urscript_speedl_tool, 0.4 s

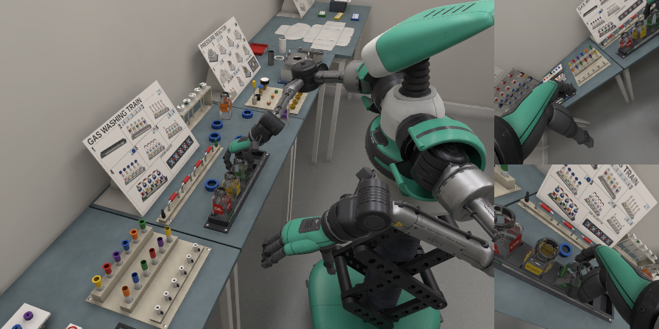R -39 827 1032, 0 100 -1, -93 0 36, 44, tips 15 17 124, 23 76 125, 6 76 125, -10 43 56, -22 42 51. L 92 610 478, 1 100 0, 94 -1 -34, 96, tips 15 12 123, 21 -106 124, 4 -106 125, -13 -107 122, -28 -104 102. Base. Camera 908, -1 62 79, 100 2 0

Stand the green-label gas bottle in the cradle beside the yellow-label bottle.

speedl(in_tool([0.000, 0.001, 0.007, 0.00, 0.00, 0.00]), a=5) # right
rq_move(130) # right
set_thumb([-0.006, -0.067, 0.015]) # right
set_index([0.003, 0.037, 0.006]) # right
set_middle([0.001, 0.034, 0.009]) # right
set_ring([0.000, 0.000, 0.000]) # right
set_little([0.000, 0.000, 0.000]) # right
speedl(in_tool([0.000, 0.000, 0.000, 0.00, 0.00, 0.00]), a=5) # left
rq_move(0) # left
set_thumb([0.000, 0.000, 0.000]) # left
set_index([0.000, 0.000, 0.000]) # left
set_middle([0.000, 0.000, 0.000]) # left
set_ring([0.000, 0.000, 0.000]) # left
set_little([0.000, 0.000, 0.000]) # left
set_base([0.000, 0.000, 0.000])
